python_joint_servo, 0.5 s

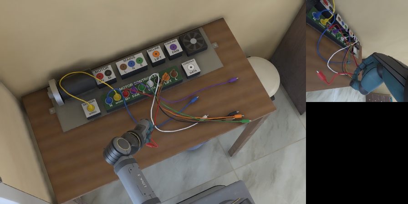R joints -100 49 -87 98 4 71 48, 414 140 191, -22 -35 -91, 78 -62 5, 0, tips 15 32 91, 16 44 92, 5 38 53. Torso joints 493. Base. Camera 90 265 1424, 32 -13 -94, -41 -91 -1
arm.servo_j([-1.748, 0.859, -1.511, 1.712, 0.068, 1.248, 0.833])
arm.gripper.move(0.000)
arm.move_thumb(0.015, 0.032, 0.091)
arm.move_index(0.016, 0.044, 0.092)
arm.move_middle(0.005, 0.038, 0.053)
torso.move(0.493)
base.move(0.000, 0.000, 0.000)

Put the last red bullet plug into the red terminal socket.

arm.servo_j([-1.599, 0.998, -1.488, 1.517, 0.201, 1.466, 1.172])
arm.move_thumb(0.017, 0.046, 0.082)
arm.move_index(0.019, 0.031, 0.083)
